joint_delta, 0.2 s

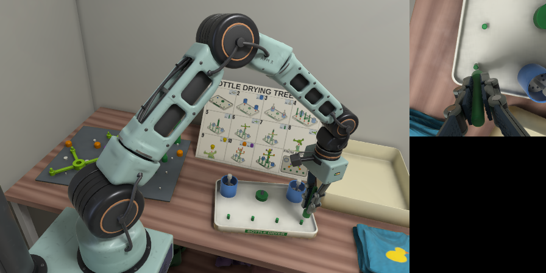R joints 35 41 -22 92 17 51 -12, 371 -416 93, -2 0 -100, 77 63 -1, 11. Torso joints 340. Base. Camera -325 -262 747, 80 19 -57, 27 -96 5

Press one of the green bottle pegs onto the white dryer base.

R500492503522503482495489 B500500500
